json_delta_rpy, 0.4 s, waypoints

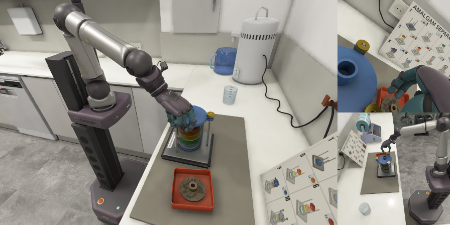R 564 -200 202, 3 0 -100, 100 -9 3, 39, tips 16 20 125, 24 74 126, 6 74 125, -10 40 66, -21 39 60. Base. Camera 689 -626 567, -29 76 -57, 94 33 -5

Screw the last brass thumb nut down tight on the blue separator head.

{"arm": {"position": {"x": -23.6, "y": 26.8, "z": 0.1}, "rotation": {"roll": -0.1, "pitch": 0.1, "yaw": 0.5}, "thumb": {"thumb_x": -0.4, "thumb_y": 0.9, "thumb_z": 0.0}, "index": {"index_x": 0.1, "index_y": 0.9, "index_z": 0.2}, "middle": {"middle_x": 0.0, "middle_y": 0.7, "middle_z": 0.2}, "ring": {"ring_x": -0.2, "ring_y": 0.1, "ring_z": -0.3}, "little": {"little_x": -0.2, "little_y": 0.1, "little_z": -0.4}}, "base": {"forward": -0.2, "left": -0.1, "turn_left": 0.0}}
